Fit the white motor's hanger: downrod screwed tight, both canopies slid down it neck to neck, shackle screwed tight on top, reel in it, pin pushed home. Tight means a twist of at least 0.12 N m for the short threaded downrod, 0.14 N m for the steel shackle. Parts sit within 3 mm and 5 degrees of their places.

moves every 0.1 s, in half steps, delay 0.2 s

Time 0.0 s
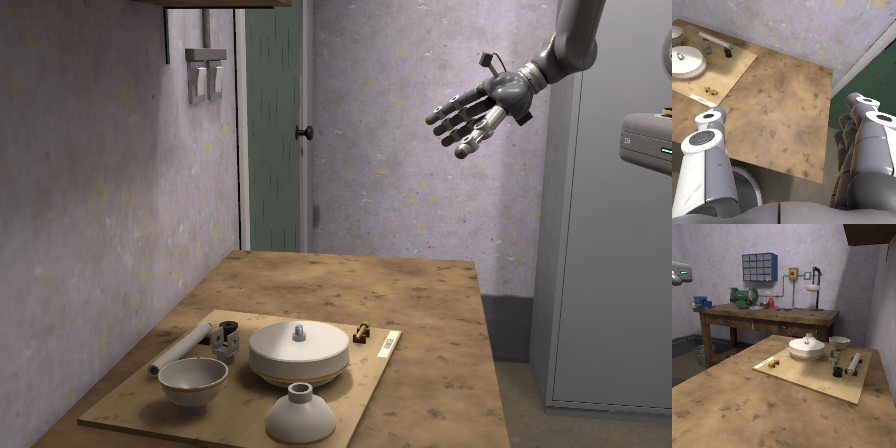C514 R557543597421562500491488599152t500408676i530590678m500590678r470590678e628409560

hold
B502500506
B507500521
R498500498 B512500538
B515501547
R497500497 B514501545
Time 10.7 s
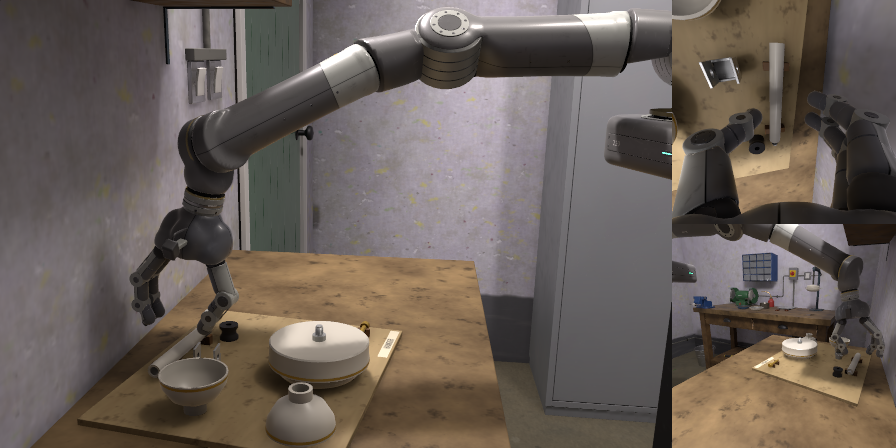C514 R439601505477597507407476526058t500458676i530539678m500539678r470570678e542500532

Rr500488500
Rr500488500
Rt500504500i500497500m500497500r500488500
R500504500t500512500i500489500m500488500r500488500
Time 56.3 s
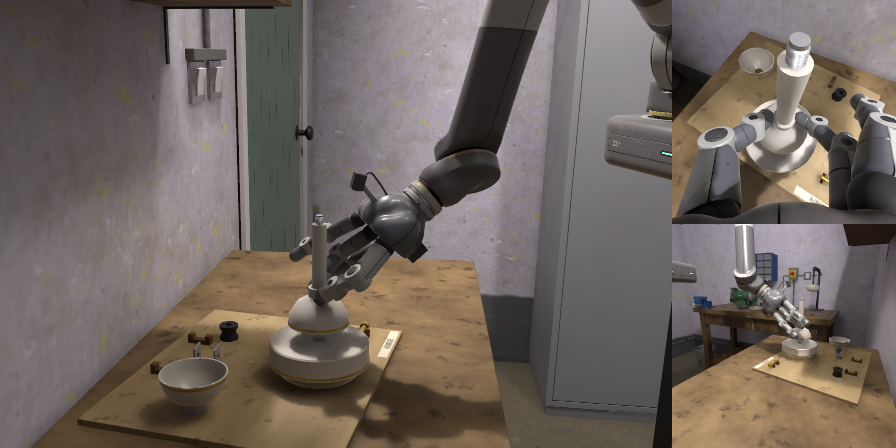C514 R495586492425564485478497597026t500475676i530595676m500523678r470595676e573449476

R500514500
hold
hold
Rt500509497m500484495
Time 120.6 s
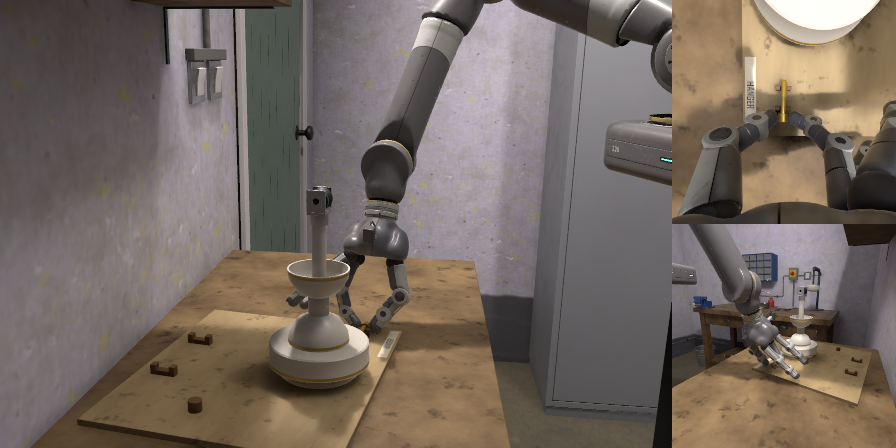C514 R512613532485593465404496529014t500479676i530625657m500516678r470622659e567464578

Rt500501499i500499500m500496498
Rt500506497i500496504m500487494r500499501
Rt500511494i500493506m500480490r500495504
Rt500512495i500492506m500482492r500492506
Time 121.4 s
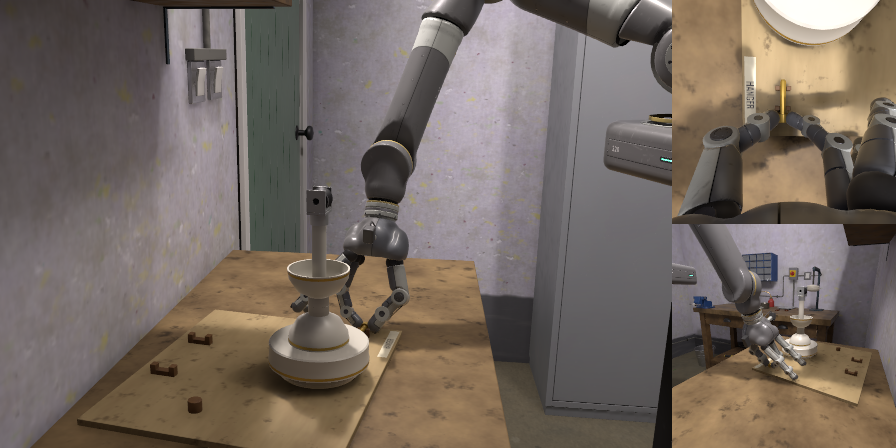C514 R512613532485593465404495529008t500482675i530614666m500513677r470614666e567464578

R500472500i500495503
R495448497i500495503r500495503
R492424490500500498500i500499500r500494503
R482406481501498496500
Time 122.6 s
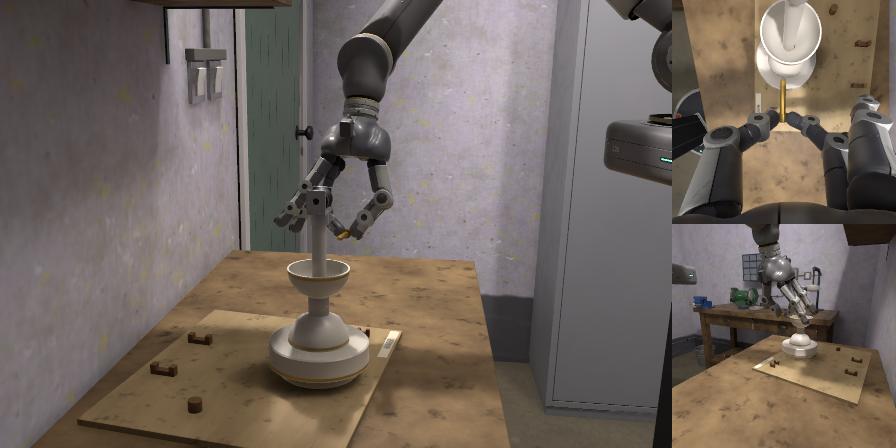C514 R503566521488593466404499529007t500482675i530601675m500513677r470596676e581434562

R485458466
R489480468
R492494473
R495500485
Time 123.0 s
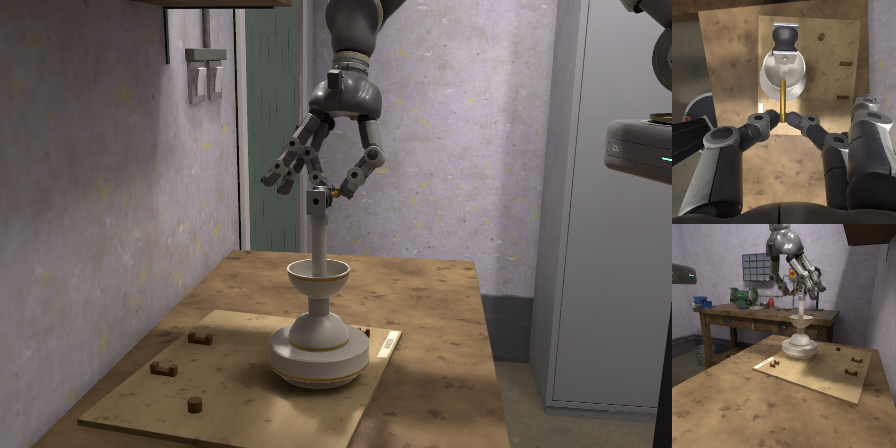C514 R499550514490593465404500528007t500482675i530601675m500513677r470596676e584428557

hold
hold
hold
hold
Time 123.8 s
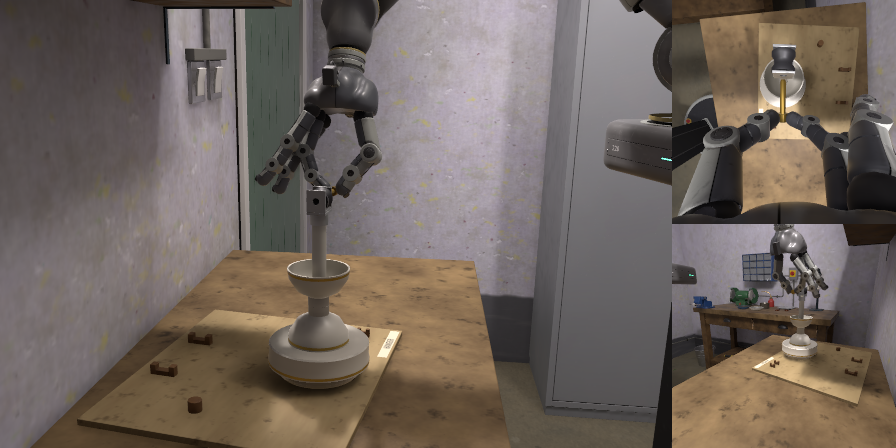C514 R498550510490593465404500529007t500482675i530601675m500513677r470596676e583428555

R499498494507500496500
R498498492504500499500
R498500488
R497500486
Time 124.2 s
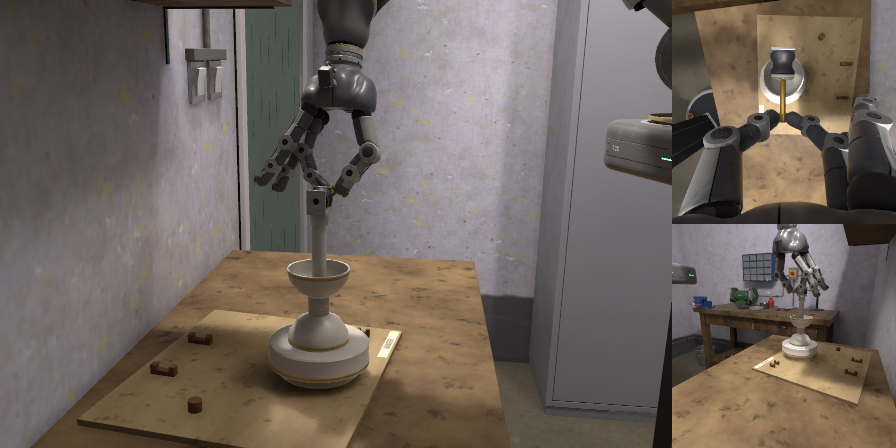C514 R497549509492596472405500530007t500482675i530601675m500513677r470596676e582427550

R496500482
R496500480
R493500477
R493500477
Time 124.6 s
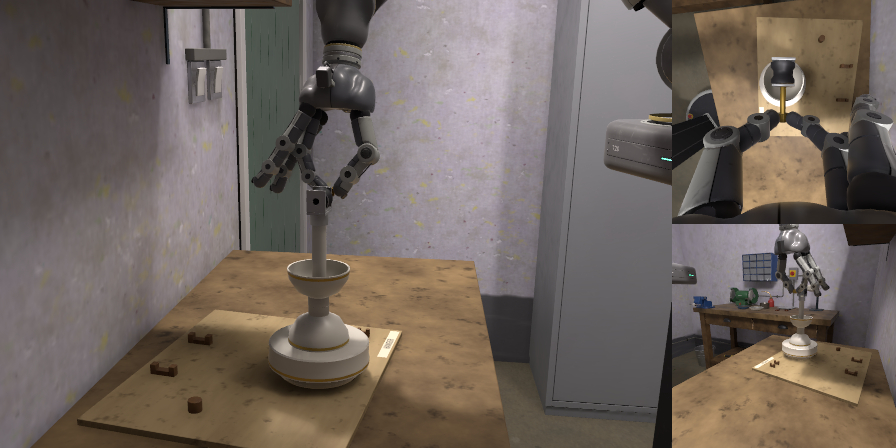C514 R497549506491596472405500530007t500482675i530601675m500513677r470596676e581427548

R493500477
R496498482
R497498486
hold
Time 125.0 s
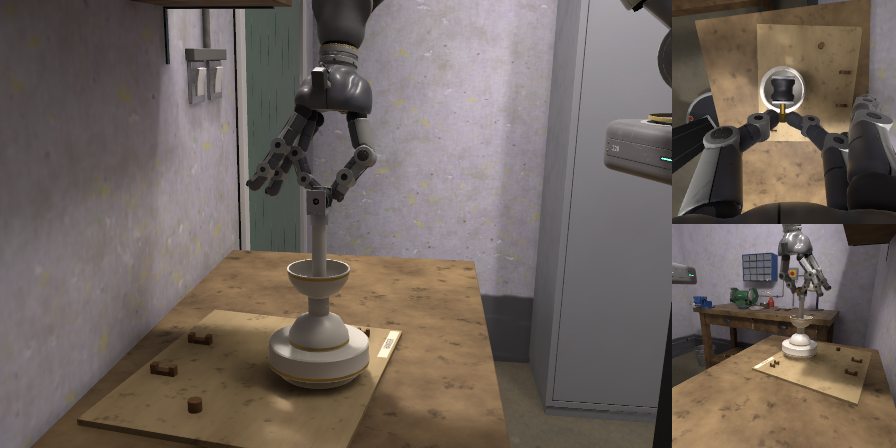C514 R495549501491596472405500530007t500482675i530601675m500513677r470596676e579428546

hold
hold
hold
R500500500t500506498i500504498m500490496
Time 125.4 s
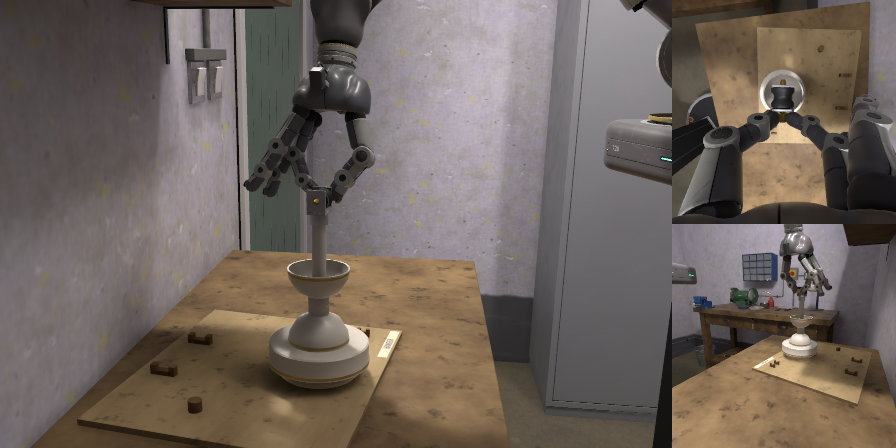C514 R495549499491596472405500530007t500482675i530601675m500513677r470596676e579428545

Rt500500501i500501500m500499500
Rt500499500m500501500
Rt500498500m500503500
R501500506t500497499m500503499
R504500511t500494500i500508495m500507500r500508496
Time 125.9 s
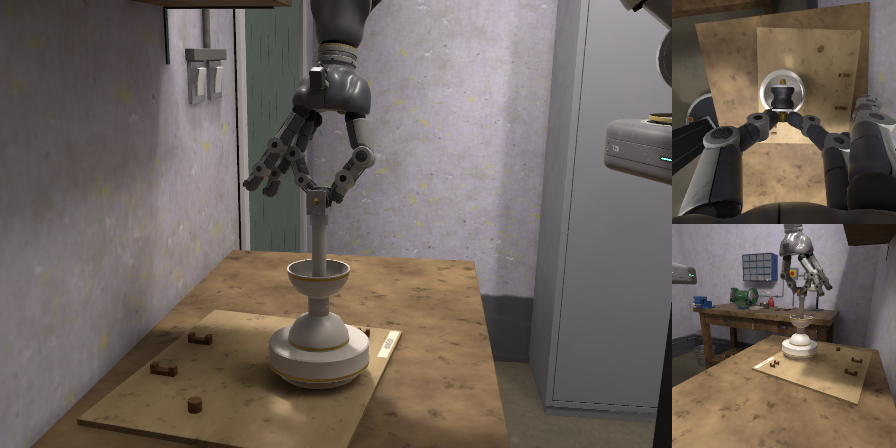C514 R495549499491596472405500530010t500480676i530601675m500514678r470596676e579428545

R509500514i500516489r500517490
R515502515t500497500i500513491m500505501r500520487
R522504510t500499500i500515489r500515489
R527504500r500512491
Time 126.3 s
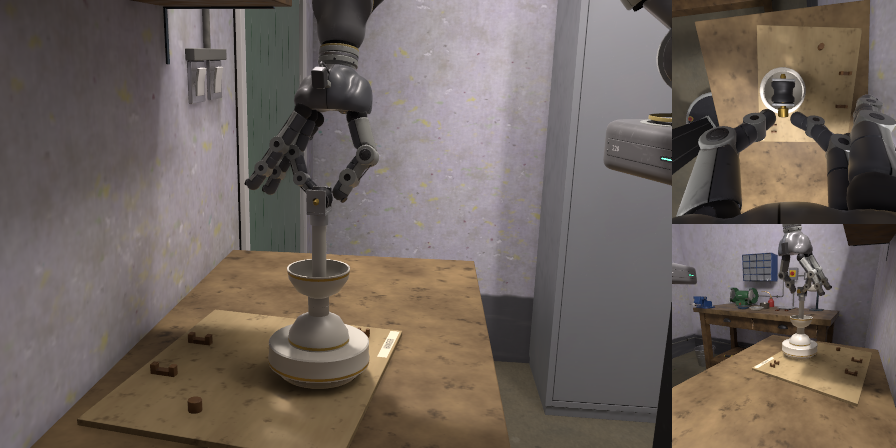C514 R496549501491596472405500530021t500476675i530605672m500520677r470604672e580428546

R523502493i500509493m500501500r500508494
R517502492i500505496r500505496
R508502490i500505496r500502498
R500500490i500505496
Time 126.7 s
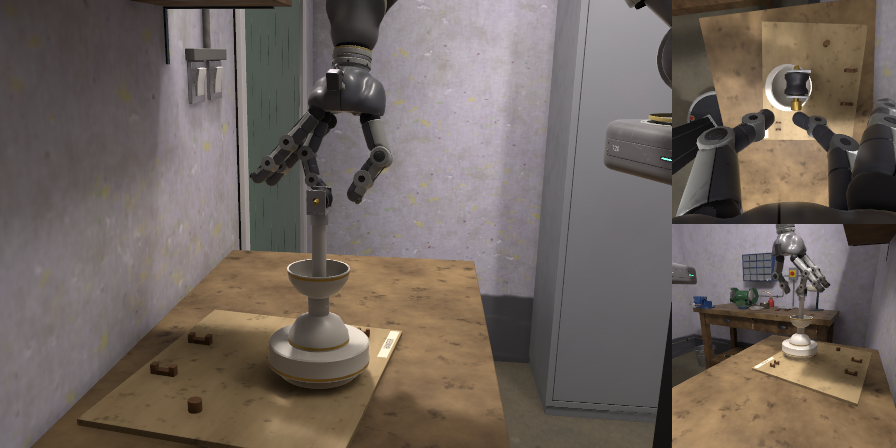C514 R501550502491596472405500530024t500475675i530618663m500522678r470623659e583425546

R498500492i500505496r500503497
R499500496
R500500498
hold
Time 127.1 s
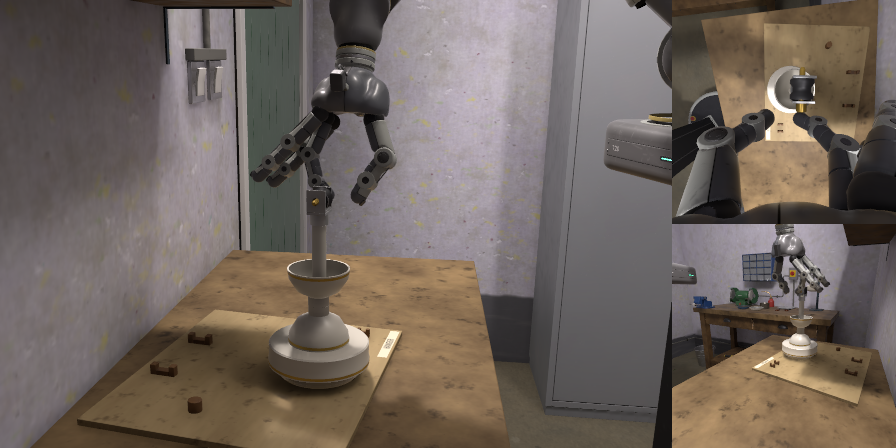C514 R502550500491596472405500530025t500475675i530623659m500523678r470622660e583425545

Ri500502498
hold
Rt500495500m500506500
R501500506t500487500i500503497m500516500
R504500511t500479501m500527500
R510498520t500482500m500519500
R518494527m500509500
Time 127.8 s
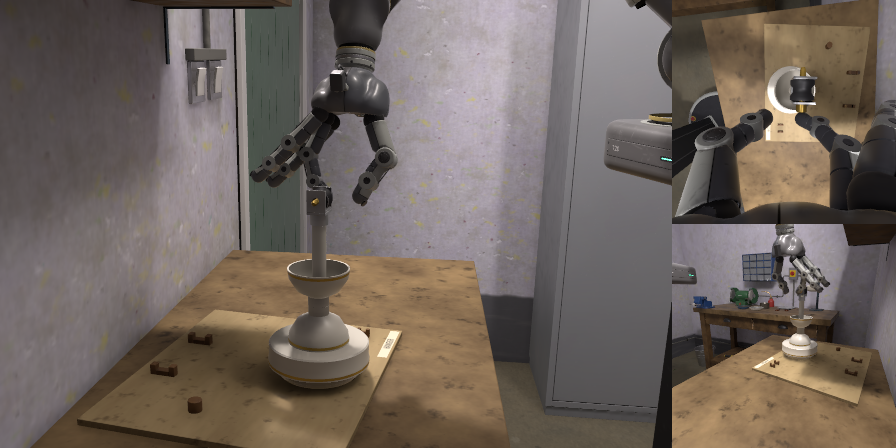C514 R502550500491596472405500530035t500470676i530623659m500529678r470622659e583425545

R531490530m500501500
R543486532m500499500
R554482532
R561478528
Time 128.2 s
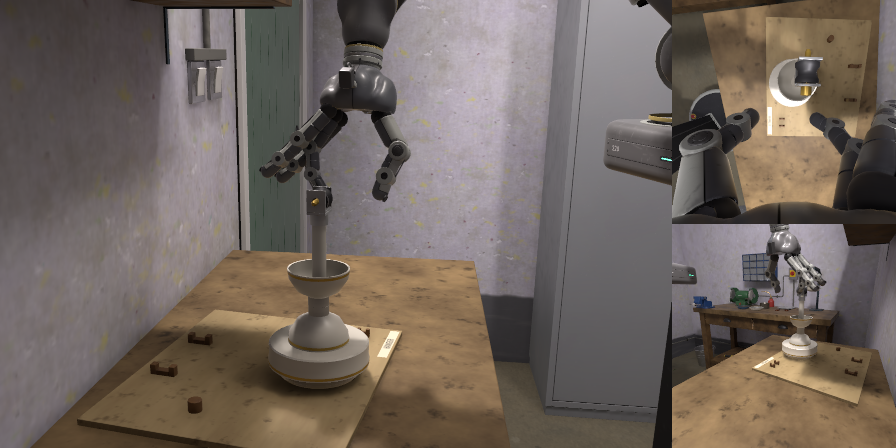C514 R506549506491596472405500530070t500453676i530622659m500546678r470622659e587423547

R558478524
R549482520
R535488513
R522494510
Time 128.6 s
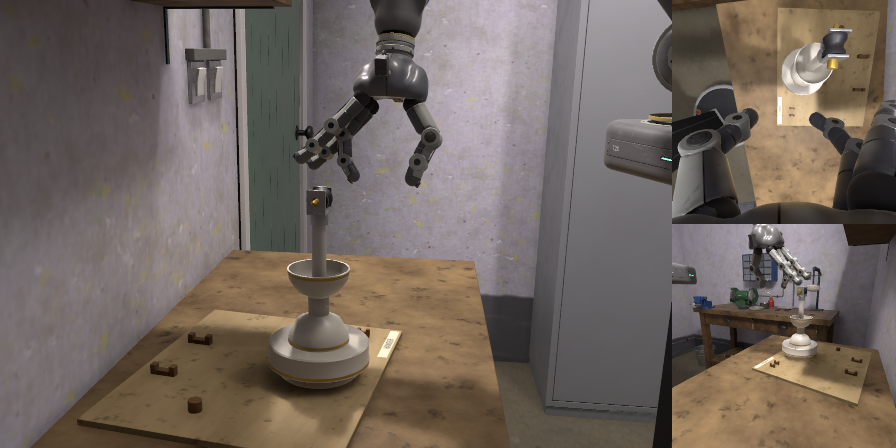C514 R518545512490596472405499530070t500452676i530622659m500546678r470622659e600416547

hold
R502498502
hold
hold
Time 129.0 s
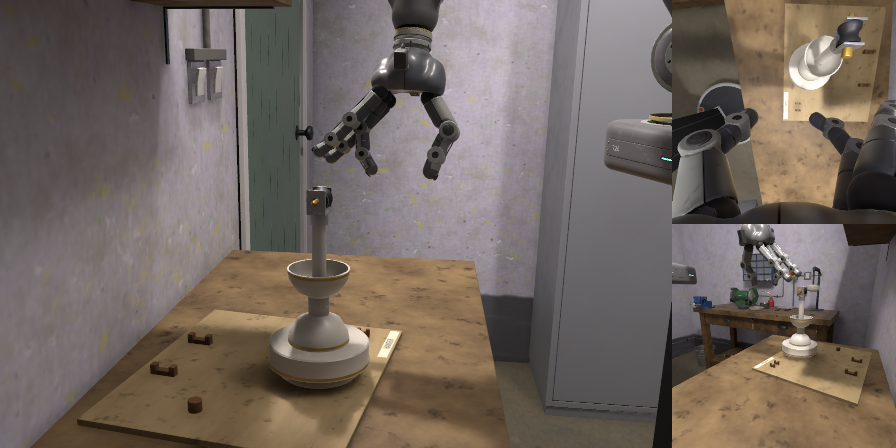C514 R524543514491596472405500530070t500452676i530622659m500546678r470622659e605413546

hold
hold
hold
hold
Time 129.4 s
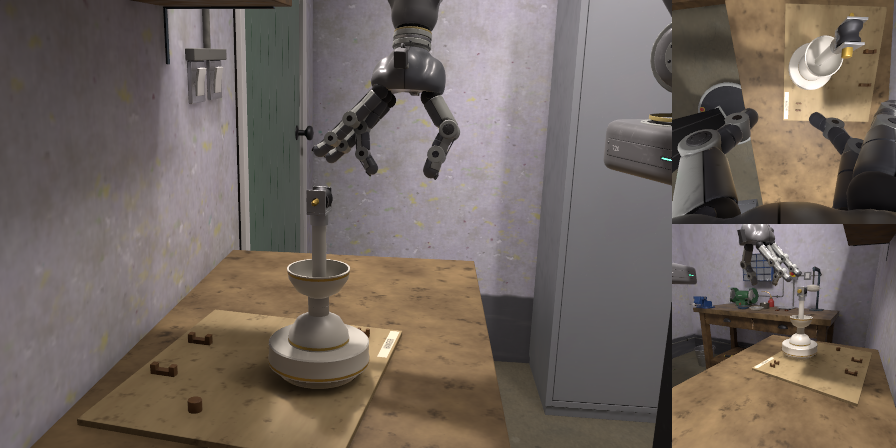C514 R524543514491596472405500530070t500452676i530622659m500546678r470622659e605413546

hold
hold
hold
hold
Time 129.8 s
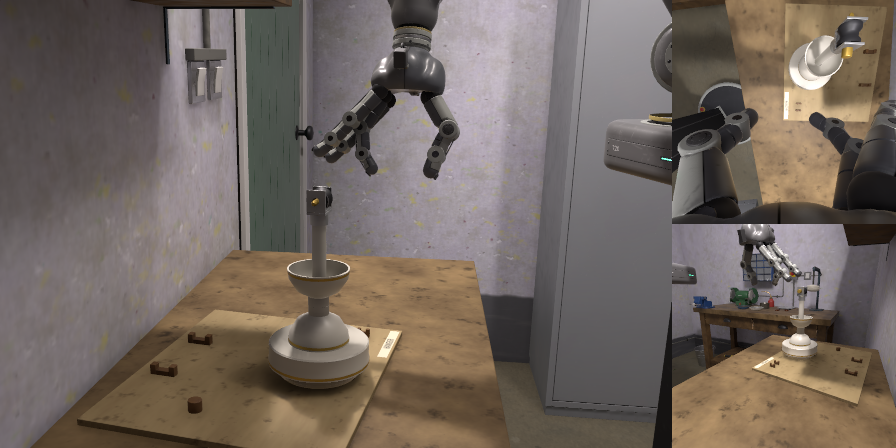C514 R524543514491596472405500530070t500452676i530622659m500546678r470622659e605413546

done
